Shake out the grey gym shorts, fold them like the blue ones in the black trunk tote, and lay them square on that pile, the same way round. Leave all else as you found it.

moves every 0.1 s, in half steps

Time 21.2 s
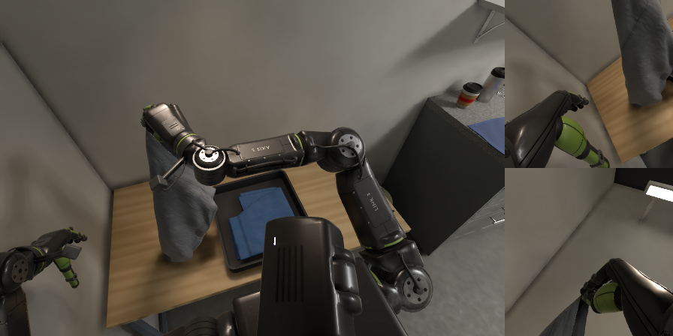C548 R433598380440550562466413536000t515543624i522550626m505550626r488547622l473548609e546606359 L385651319499600500528500404096t515512623i521394624m504394625r487393622l472396602e395657243

hold
hold
hold
hold
R505496496
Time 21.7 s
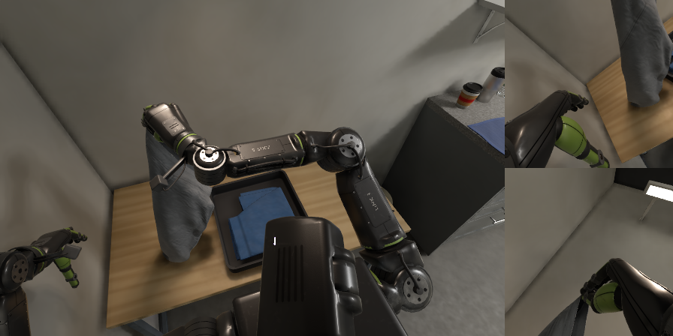C548 R433599380440550562466413536000t515543624i522550626m505550626r488547622l473548609e546606359 L385651319499600500528500404096t515512623i521394624m504394625r487393622l472396602e395657243

hold
R505496496
hold
hold
hold
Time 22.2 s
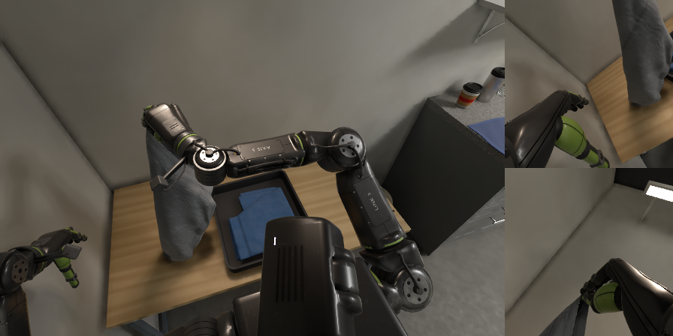C548 R433598380440550562466413536000t515543624i522550626m505550626r488547622l473548609e546606359 L385651319499600500528500404096t515512623i521394624m504394625r487393622l472396602e395657243

hold
hold
hold
R504496498500500500500
hold
hold
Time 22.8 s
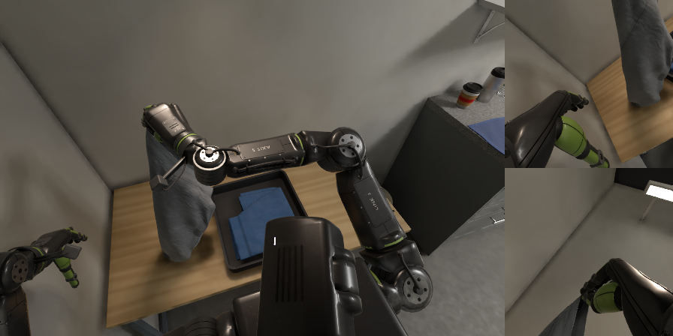C548 R433598380440550562466413536000t515543624i522550626m505550626r488547622l473548609e546606359 L385651319499600500528500404096t515512623i521394624m504394625r487393622l472396602e395657243

hold
hold
hold
hold
hold
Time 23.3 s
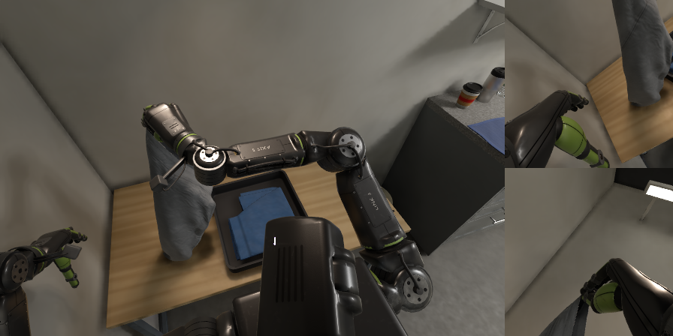C548 R433598380440550562466413536000t515543624i522550626m505550626r488547622l473548609e546606359 L385651319499600500528500404096t515512623i521394624m504394625r487393622l472396602e395657243

hold
hold
hold
hold
hold
Lt500490501i500510501m500510500r500510500l500507504
